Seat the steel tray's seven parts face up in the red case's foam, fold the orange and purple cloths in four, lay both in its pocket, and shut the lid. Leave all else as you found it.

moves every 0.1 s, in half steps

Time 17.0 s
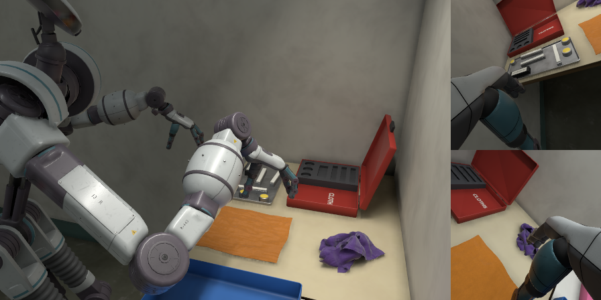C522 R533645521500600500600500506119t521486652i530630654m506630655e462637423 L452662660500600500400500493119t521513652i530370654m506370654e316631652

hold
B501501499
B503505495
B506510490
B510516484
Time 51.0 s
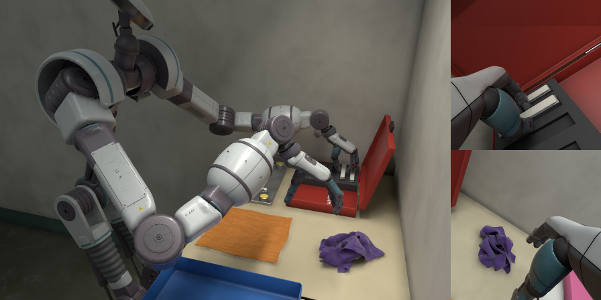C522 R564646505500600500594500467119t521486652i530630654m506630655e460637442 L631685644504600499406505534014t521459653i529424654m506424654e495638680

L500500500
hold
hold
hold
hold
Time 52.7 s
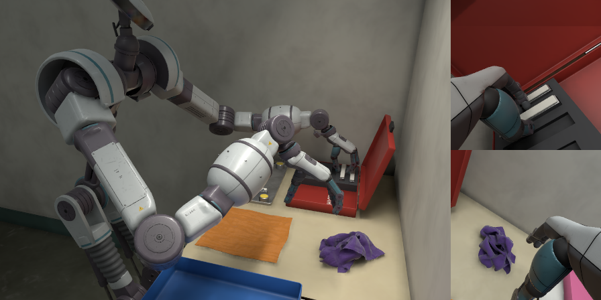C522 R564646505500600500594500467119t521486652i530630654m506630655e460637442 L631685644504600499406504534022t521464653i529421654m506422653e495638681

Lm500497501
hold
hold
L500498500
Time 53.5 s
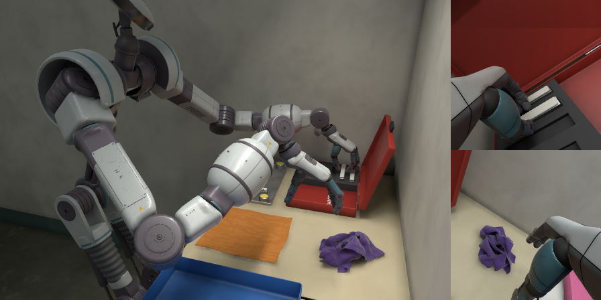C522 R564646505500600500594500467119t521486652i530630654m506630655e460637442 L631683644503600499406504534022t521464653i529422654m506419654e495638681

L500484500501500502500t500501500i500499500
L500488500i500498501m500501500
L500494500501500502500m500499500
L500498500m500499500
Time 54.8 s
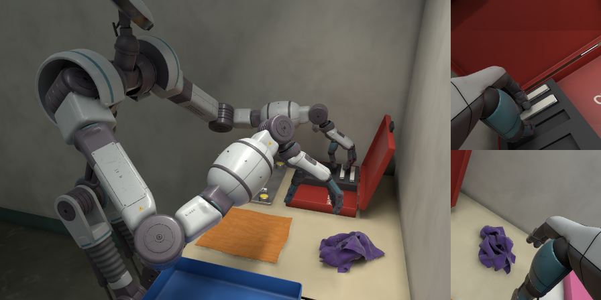C522 R564646505500600500594500467119t521486652i530630654m506630655e460637442 L627680645500600500406500534024t521464653i529420655m506420654e494636684

hold
L500500500
hold
hold
L500502500
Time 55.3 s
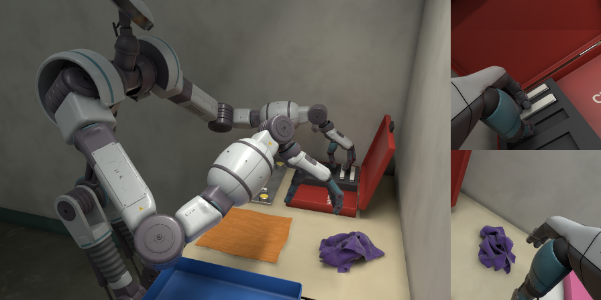C522 R564646505500600500594500467119t521486652i530630654m506630655e460637442 L626680645500600500406500534024t521464653i530419655m506420654e493636684

L500506500
L500508500
L500510500
L500512500i499500500
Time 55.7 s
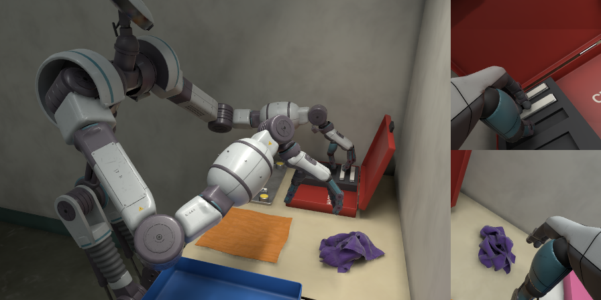C522 R564646505500600500594500467119t521486652i530630654m506630655e460637442 L626681645500600500406500534024t521464653i530419655m506420654e493637684

L501512502
L501512502
L501514502i500501500
L501514502
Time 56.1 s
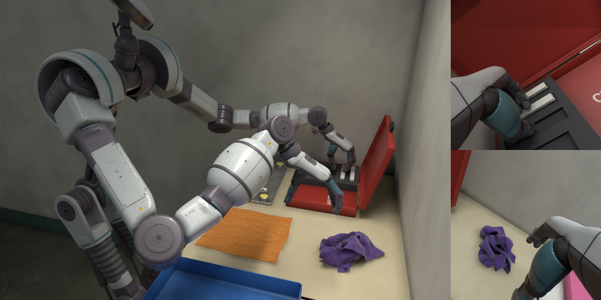C522 R564646505500600500594500467119t521486652i530630654m506630655e460637442 L627682645501600500406501534024t521464653i529419655m506420654e493637683

L499518503i500501500
L499520503
L499524503501500504500
L499526503
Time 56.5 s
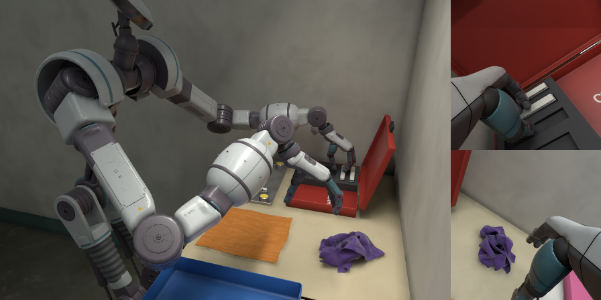C522 R564646504500600500594500467119t521486652i530630654m506630655e460637442 L627682645501600499406502534024t521464653i530420654m506420654e493637683

hold
hold
L496516501t500503500i500495500m500496500
L496504501t500507500i500491500m500491500
L498484501t500510500i501486500m500487500
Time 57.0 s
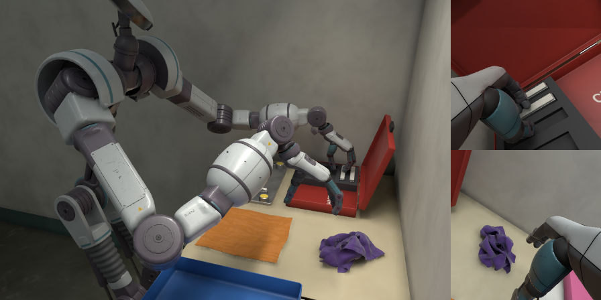C522 R564646505500600500594500467119t521486652i530630654m506630655e460637442 L626683645501600499406501534029t521467653i529418654m506417654e493637683

L498462501t500511500i501483500m500484500
L495458497t500509500m500490500
L483472493i500497500m500497500
L467490487
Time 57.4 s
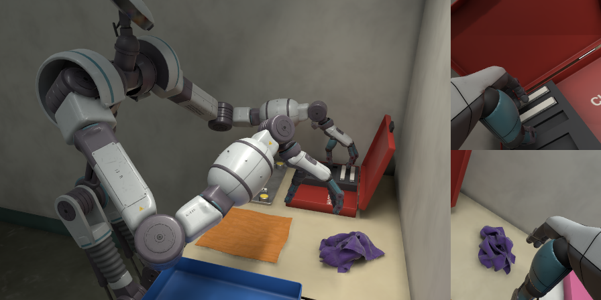C522 R564646505500600500594500467119t521486652i530630654m506630655e460637442 L625676644500600500406500534056t521478653i530402654m506402654e493635685

L453492483i499503501m500502501
L437494478
L424496471500500500500i500501500m500501500
L412496465
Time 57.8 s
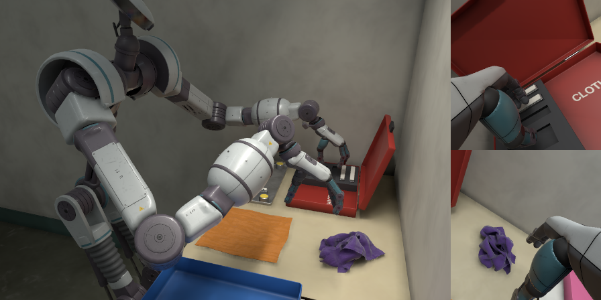C522 R564646505500600500594500467119t521486652i530630654m506630655e460637442 L613675640500600500406500534054t521479653i530405655m506404655e484636691

L405498463
L400498462498500501500
L398500461
L397502459498500501500
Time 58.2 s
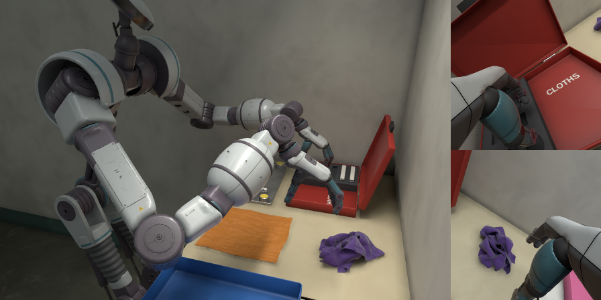C522 R564646505500600500594500467119t521486652i530630654m506630655e460637442 L593674632501600500406501534054t521479653i530405654m506405654e470637698

L400500460
L403500463e437512511
L408500466
L414502466500500500500
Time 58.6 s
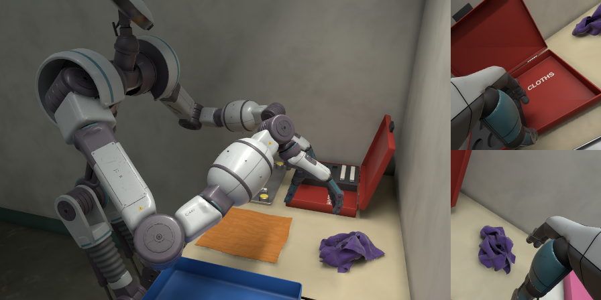C522 R564645505500600500594500467119t521486652i530630654m506630655e460637442 L573674625502600499406502534054t521479653i530405654m506405654e457640701

L415504468
L413506468
L413504468
L412508467
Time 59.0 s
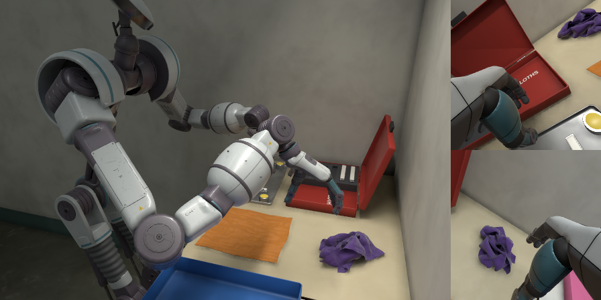C522 R564646505500600500594500467119t521486652i530630654m506630655e460637442 L556674619502600499406503533054t521479653i530405654m506405654e444642702

L412510465500498500500
L412512467
L415514468
L420514472
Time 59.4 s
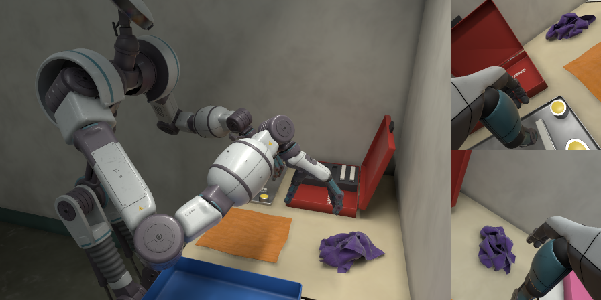C522 R564646505500600500594500467119t521486652i530630654m506630655e460637442 L538676612503600499405503532054t521479653i530405654m506405654e431645701

L425516473
L430520478
L438522482
L452526486
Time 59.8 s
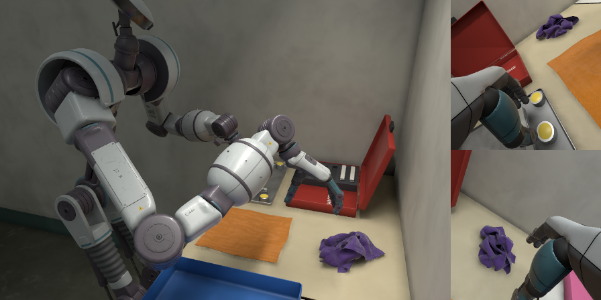C522 R564646505500600500594500467119t521486652i530630654m506630655e460637442 L524680608503600499405503532054t521479653i530405654m506405654e419647699

L465530490
L477528494
L487522498
hold
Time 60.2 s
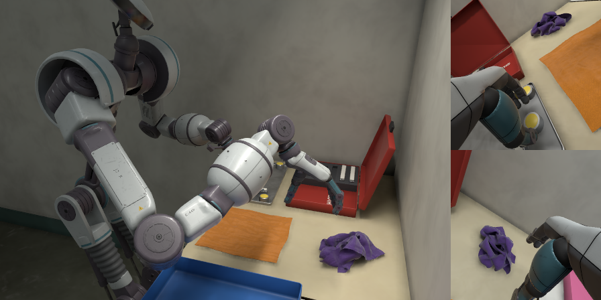C522 R564646505500600500594500467119t521486652i530630654m506630655e460637442 L518685606503600499405503532054t521479653i530405654m506405654e412647697

hold
hold
L501506502t501498500i500501500m500502500
L501514502t501497500m500501500
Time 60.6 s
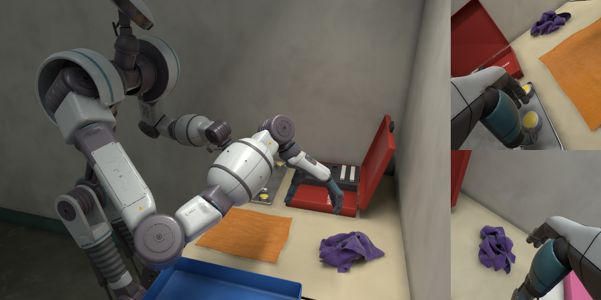C522 R564646505500600500594500467119t521486652i530630654m506630655e460637442 L518686607503600499405503532053t521478653i530405654m506406654e412647697

L501520502t501491499i500505500m500503500
L501524502t500499500i500500501m501500500
L499522503i500501500m500501500
L499518503i500499500
